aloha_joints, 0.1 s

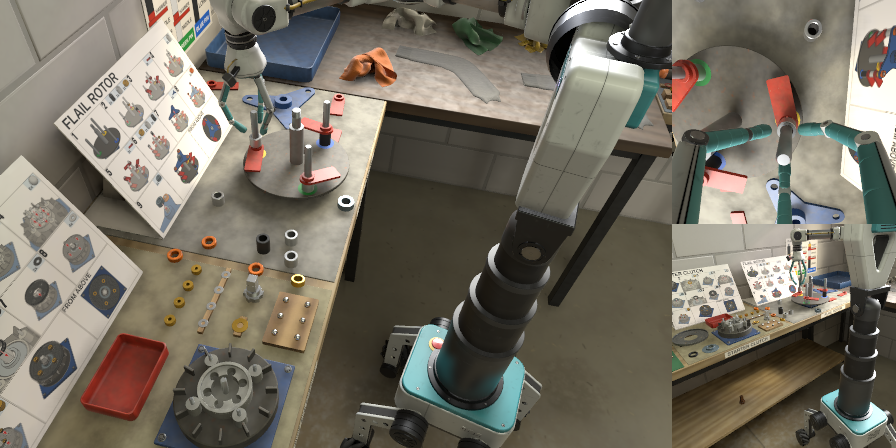R joints 85 23 -87 86 85 -93 82, 635 -75 922, -5 -5 -100, 94 -34 -3, 37, tips 0 -24 199, 23 14 200, -21 13 199. Torso joints 373. Base. Camera 112 736 1624, 24 -64 -73, -91 -41 5
[1.483, 0.408, -1.526, 1.494, 1.481, -1.632, 1.436, 0.21, 0.000, -0.024, 0.199, 0.023, 0.014, 0.200, -0.021, 0.013, 0.199, 0.373, 0.000, 0.000, 0.000]

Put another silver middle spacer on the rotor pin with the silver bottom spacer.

[1.575, 0.391, -1.485, 1.489, 1.561, -1.716, 1.449, 0.24, 0.000, -0.027, 0.199, 0.025, 0.015, 0.199, -0.024, 0.014, 0.200, 0.372, 0.000, 0.000, 0.000]
